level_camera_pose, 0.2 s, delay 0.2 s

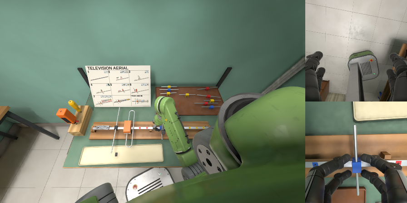R 56 703 295, 0 100 0, -100 0 -1, 19, tips 19 -18 146, 18 17 145, -18 17 145, -18 -17 145. L -484 627 -311, 0 100 0, -15 0 99, 126, tips 18 74 147, 18 -74 147, -18 -74 147, -18 74 147. Base. Head -25 55. Camera 761, 0 82 57, 100 0 0
R514676324500600500400500499019t500500500i500500500m500500500r500500500 L379657172500600500485500599126t500500500i500500500m500500500r500500500 B500500500 E500500

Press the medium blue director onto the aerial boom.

R514674324500600500400500499023t500498500i500503501m500503501r500498502
